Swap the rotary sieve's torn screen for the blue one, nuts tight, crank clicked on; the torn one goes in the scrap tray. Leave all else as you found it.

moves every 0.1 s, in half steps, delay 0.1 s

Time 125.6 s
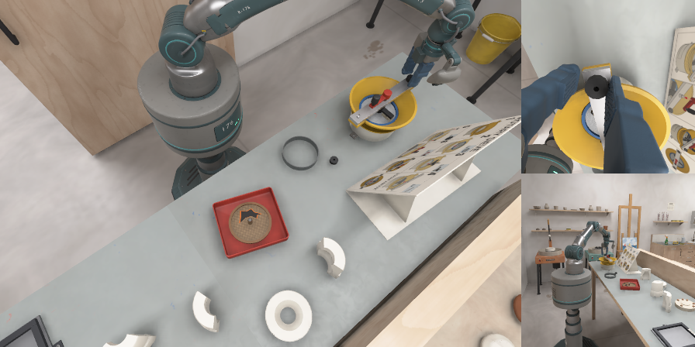C563 R622694433500600500519500402036e530599435

R502494500500450500500
R508492500500404500500
R511494504500382500500
R510496511501380498500
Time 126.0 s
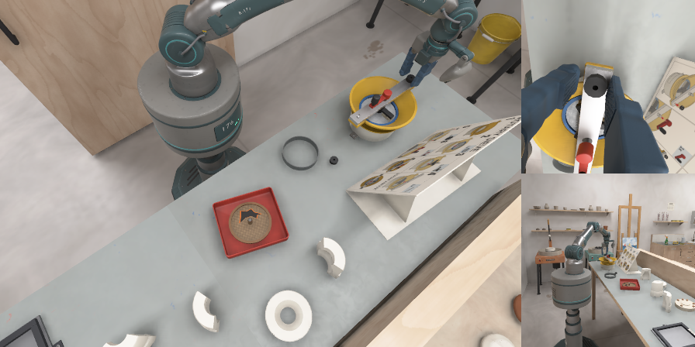C563 R623693434500600500562500422036e531600435

R504498516501380499500
R501496516500380500500
R497496516499380498500
R496496515500380498500
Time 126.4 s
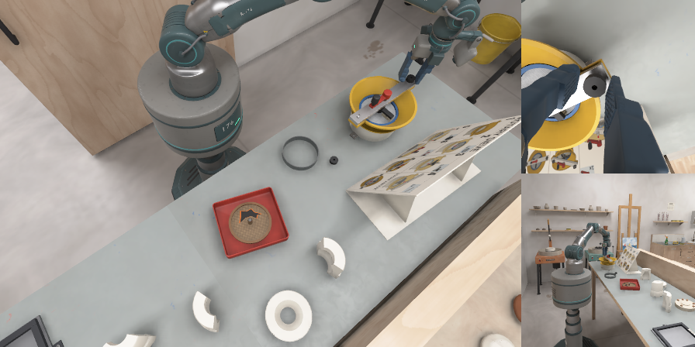C563 R625693437500600500600500500036e533603437

R490496515500380500500
R487496515500380500500
R484496511500380500500
R482496507500380500500
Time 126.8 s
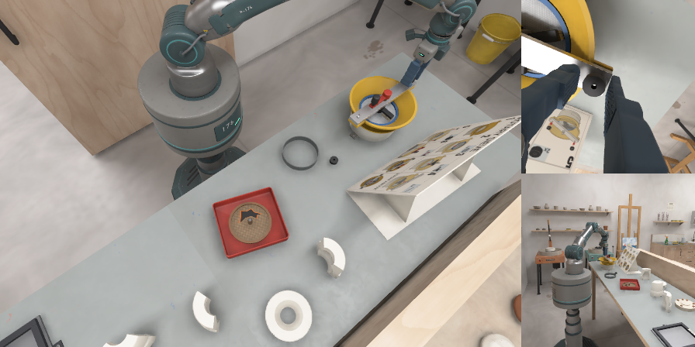C563 R623693440500600500563500578036e532601438

R479498504500380500500
R479498501500380500500
R479496497500380500500
R480496494500380500500
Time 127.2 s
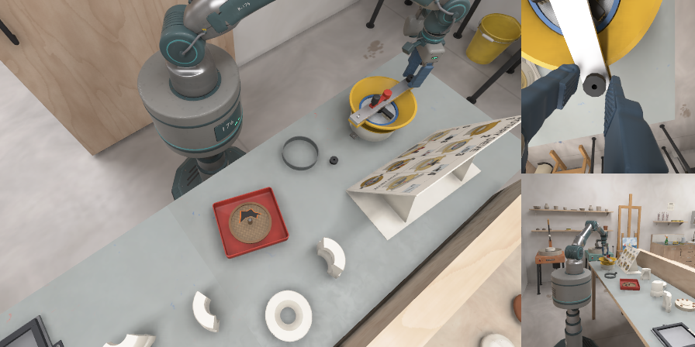C563 R620693441500600500478500598036e529597439

R482496490500380500500
R485496486500380500500
R488496483500380500500
R492496484500380500500
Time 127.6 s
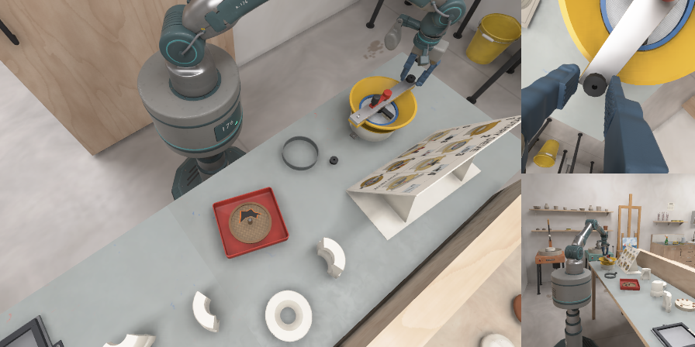C563 R617693439500600500410500544036e527594438

R496496482498380501500
R500498482498380500500
R505498486500380498500
R509498490501388498464
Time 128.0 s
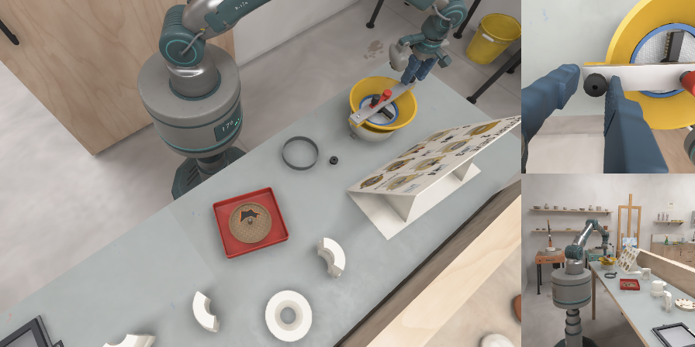C563 R617693435500600500410500457036e527594436

R506498494498428499500
hold
hold
hold
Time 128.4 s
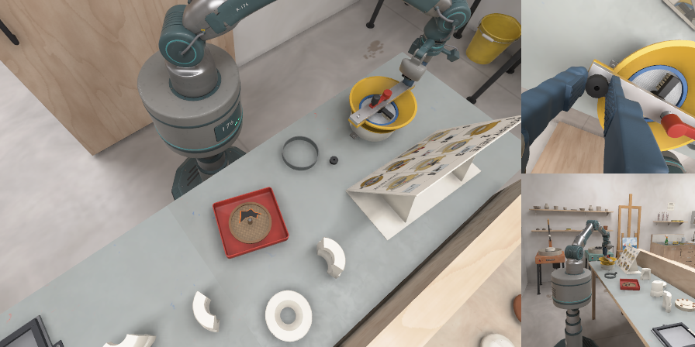C563 R619693434500600499436499423027e528595436

R496498501502500499500
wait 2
R494498505502550499500
R489498509502600499500
R491498513501620499500
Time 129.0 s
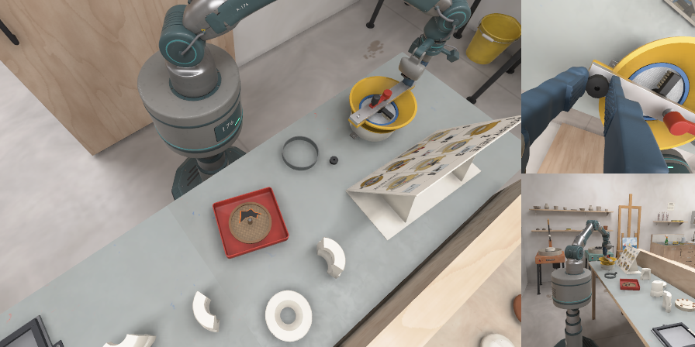C563 R618693434500600499426499433026e528595436

R494498515501620498500
R498498514502620499500
R501498514502620498500
R504498513502620498500
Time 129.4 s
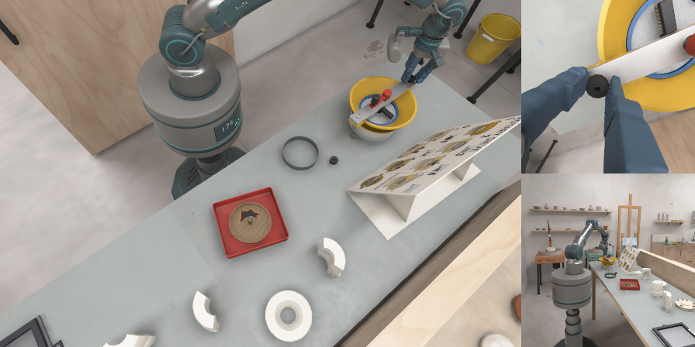C563 R617693437499600499401499516026e528595437

R507498512501620497500
R509498509500620497500
R510498506501620499500
R511498504501620498500
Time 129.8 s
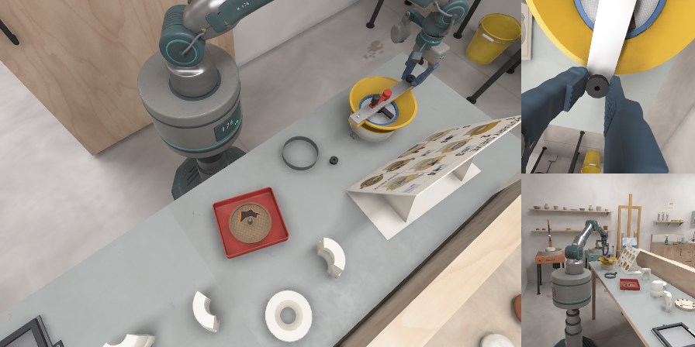C563 R619693440499600500451500587026e529596438

R513498499501620498500
R512498497500620498500
R511498494500620498500
R509498490500620500500
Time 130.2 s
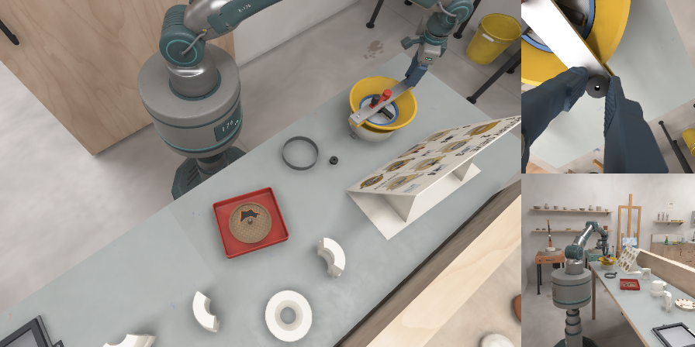C563 R622693440499600500538500593026e531599438

R506498488500620500500
R504498487500620500500
R502498485498620499500
R498498485498620499500
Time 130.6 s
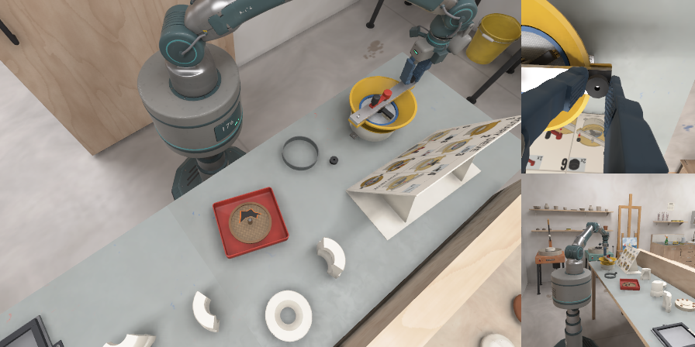C563 R624694438500600501596500529026e532601437

R495498486500620500500
R491498485500620502500
R488498487501620502500
R486498490501620502500
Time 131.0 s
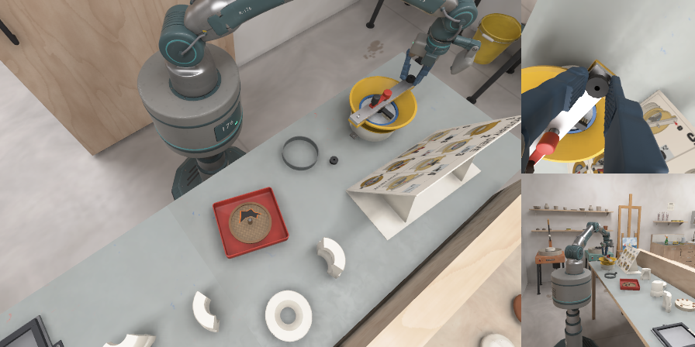C563 R623694435501600500582500443026e532600436

R485498492500612503510
R489498496501570503500
R492498498502526501500
hold
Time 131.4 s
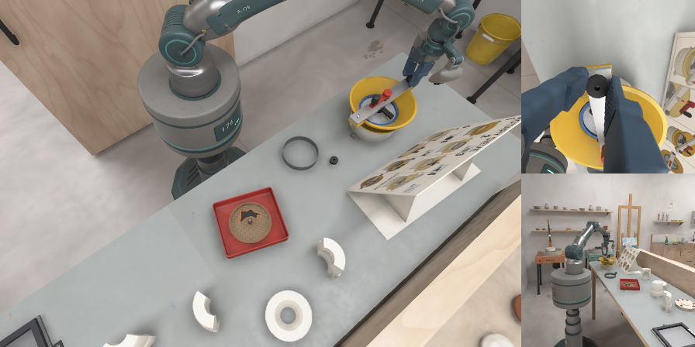C563 R621694434500600500522500402026e530598435

R498496502500492500500
R504494501500450500500
R510494500500404500500
R511494504500382500500
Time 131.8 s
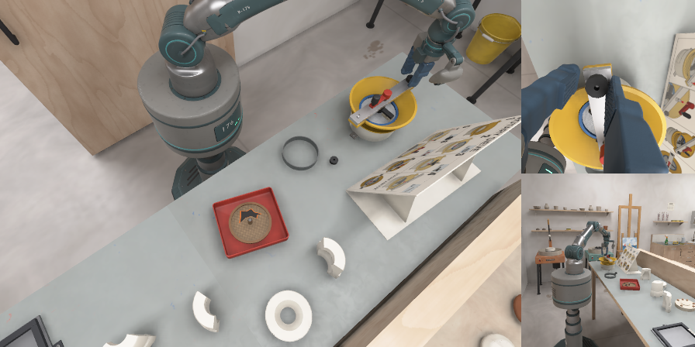C563 R622694434500600500534500406036e531599435

R510496511500380500500
R504498516499380499500
R501496516499380498500
R498496518500380500500
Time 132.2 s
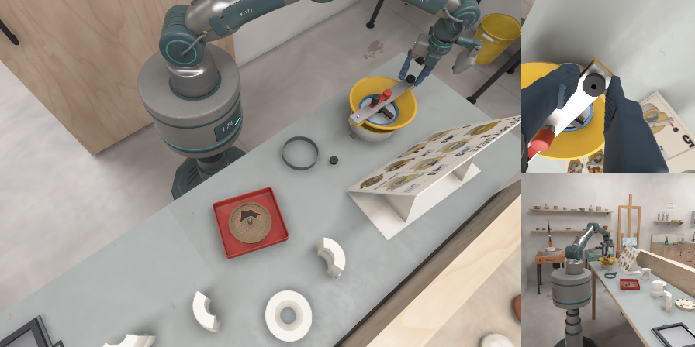C563 R625694435500600500594500466036e533602436

R494496517502380500500
R490498515502380500500
R487496513501380498500
R484496511501380498500
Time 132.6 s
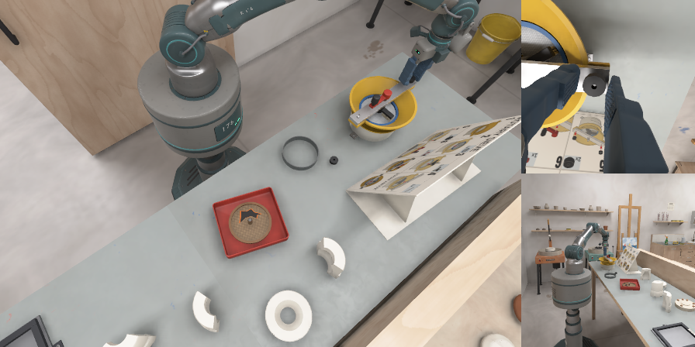C563 R624693439499600500585501553036e532602438

R480496509500380500500
R479498504500380500500
R479496501500380500500
R479496497500380500500
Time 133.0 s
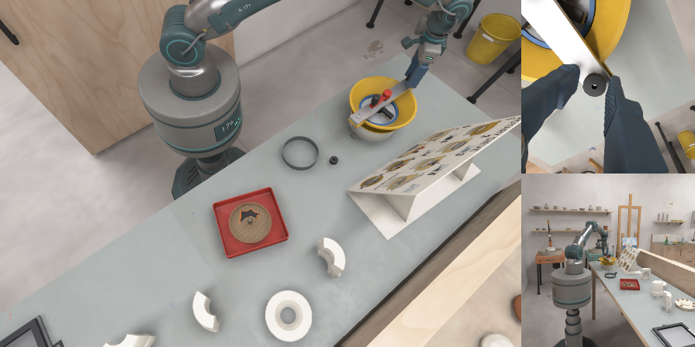C563 R621693441500600500512500599036e530598439

R480498494500380500500
R483496488500380500500
R485496486500380500500
R490496485500380500500
